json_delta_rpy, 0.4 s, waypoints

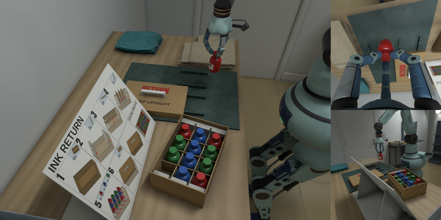R 379 -79 202, -1 -1 -100, 63 78 -1, 21, tips 0 -19 146, 17 10 146, -14 8 146. Base. Camera 418 824 732, 13 -71 -69, -98 -17 -1

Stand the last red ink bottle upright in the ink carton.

{"arm": {"position": {"x": 36.1, "y": 143.9, "z": -1.2}, "rotation": {"roll": 0.3, "pitch": -0.3, "yaw": -20.0}, "grip": 0.05, "thumb": {"thumb_x": 0.0, "thumb_y": 7.4, "thumb_z": -3.1}, "index": {"index_x": -8.4, "index_y": -6.1, "index_z": -4.2}, "middle": {"middle_x": 7.6, "middle_y": -4.1, "middle_z": -3.8}}, "base": {"forward": 0.0, "left": -0.1, "turn_left": 0.0}}
